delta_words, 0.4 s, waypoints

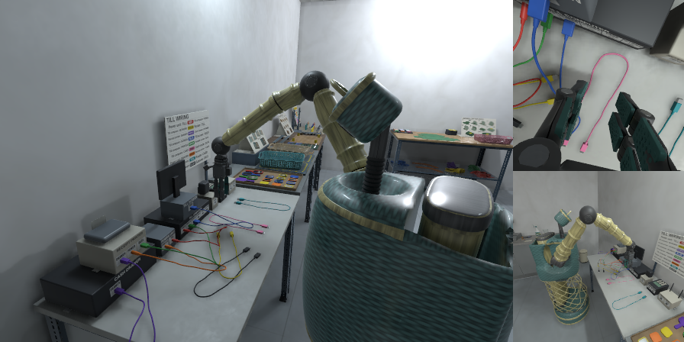R -159 509 1206, -1 100 1, 26 0 96, 42. Base. Camera 1474, 1 31 95, 100 -2 0

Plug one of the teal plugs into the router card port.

R right 48 away 139 ccw 5 B500500500
